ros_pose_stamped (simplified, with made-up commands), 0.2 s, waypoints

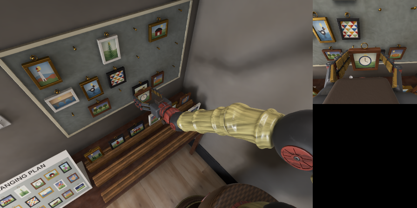R 740 -11 409, 96 -2 -26, -2 -100 0, 99. Base. Camera 257 293 1037, 49 -39 -78, -62 -79 1
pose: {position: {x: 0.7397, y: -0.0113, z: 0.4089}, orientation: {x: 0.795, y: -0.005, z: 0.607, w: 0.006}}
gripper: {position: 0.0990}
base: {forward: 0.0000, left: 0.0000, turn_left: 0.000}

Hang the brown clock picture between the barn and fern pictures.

pose: {position: {x: 0.7632, y: -0.0277, z: 0.4581}, orientation: {x: 0.794, y: -0.006, z: 0.607, w: 0.007}}
gripper: {position: 0.0880}
base: {forward: 0.0002, left: -0.0002, turn_left: 0.000}
